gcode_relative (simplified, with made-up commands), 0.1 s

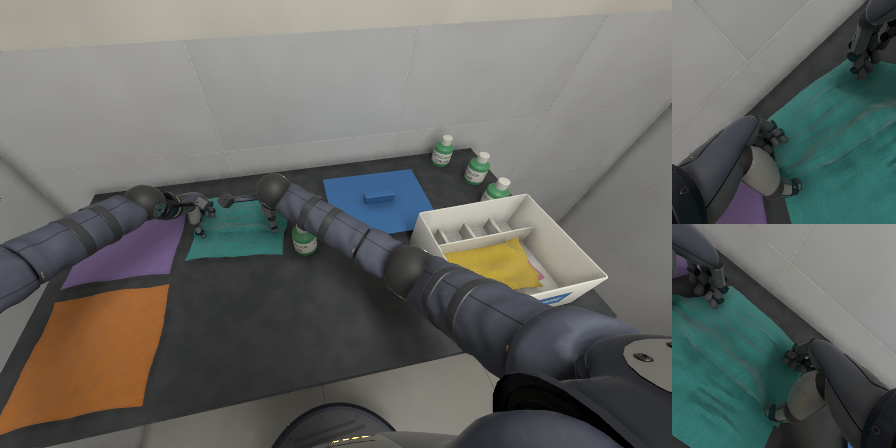R 663 19 26, 2 5 -100, 100 -1 1, 66, tips 15 6 125, 21 87 126, 4 87 125, -13 88 122, -27 90 109. L 700 202 15, 0 -5 -100, -97 26 -2, 58, tips 15 -9 124, 21 -80 126, 4 -83 125, -12 -77 122, -27 -79 109. Base. Head -15 50. Camera 123 -20 606, 62 -17 -77, -26 -97 0

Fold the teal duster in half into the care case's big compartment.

T1 G91 G1 X0.0 Y0.0 Z0.0 A0.0 B0.0 C0.0 S66.1
T2 G91 G1 X0.0 Y0.0 Z0.0 A0.0 B0.0 C0.0 S42.8
T2 M100 (thumb) -0.1 -3.8 -0.5
T2 M100 (index) 0.0 1.4 0.0
T2 M100 (middle) -0.1 2.0 -0.4
